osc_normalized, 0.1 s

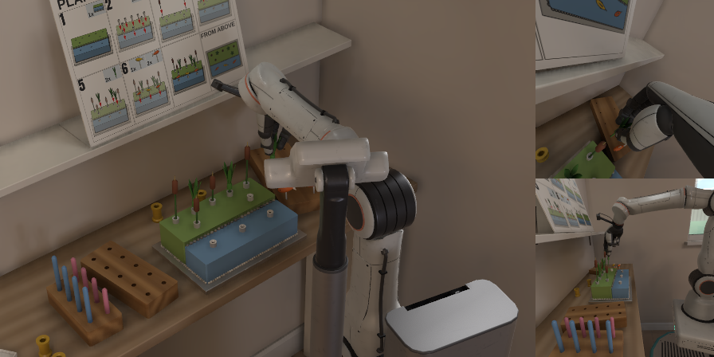R 609 -72 175, 18 3 -98, 58 -81 8, 7, tips 22 51 176, 34 77 178, 8 81 177, -14 61 80, -31 60 72. Base. Camera -924 670 1292, 74 -35 -58, -43 -90 0

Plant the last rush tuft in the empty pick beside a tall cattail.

[-0.059, 0.058, 0.031, 0.001, -0.003, -0.100, 1.00, 0.000, 0.000, 0.000, 0.000, 0.000, 0.000, 0.000, 0.000, 0.000, 0.000, 0.000, 0.000, 0.000, 0.000, 0.000, 0.000, 0.000, 0.000]
